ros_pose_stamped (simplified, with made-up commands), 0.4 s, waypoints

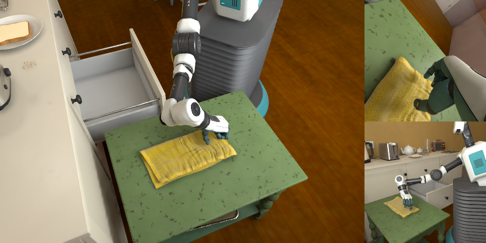R 571 162 578, 7 16 -98, -80 60 4, 32, tips 15 14 125, 15 79 126, 6 44 74, -10 40 66, -21 39 60. Camera 1096 311 1383, -53 -29 -80, -48 88 0
pose: {position: {x: 0.5708, y: 0.1623, z: 0.5777}, orientation: {x: -0.446, y: 0.890, z: 0.057, w: 0.069}}
gripper: {position: 0.0320}
thumb: {thumb_x: 0.0145, thumb_y: 0.0144, thumb_z: 0.1248}
index: {index_x: 0.0153, index_y: 0.0790, index_z: 0.1257}
middle: {middle_x: 0.0062, middle_y: 0.0438, middle_z: 0.0741}
ring: {ring_x: -0.0102, ring_y: 0.0400, ring_z: 0.0660}
little: {little_x: -0.0213, little_y: 0.0392, little_z: 0.0597}

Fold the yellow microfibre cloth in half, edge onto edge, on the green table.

pose: {position: {x: 0.5685, y: 0.1652, z: 0.5519}, orientation: {x: -0.449, y: 0.889, z: 0.054, w: 0.071}}
gripper: {position: 0.0318}
thumb: {thumb_x: 0.0147, thumb_y: 0.0142, thumb_z: 0.1248}
index: {index_x: 0.0153, index_y: 0.0798, index_z: 0.1257}
middle: {middle_x: 0.0062, middle_y: 0.0438, middle_z: 0.0742}
ring: {ring_x: -0.0103, ring_y: 0.0400, ring_z: 0.0659}
little: {little_x: -0.0218, little_y: 0.0390, little_z: 0.0591}
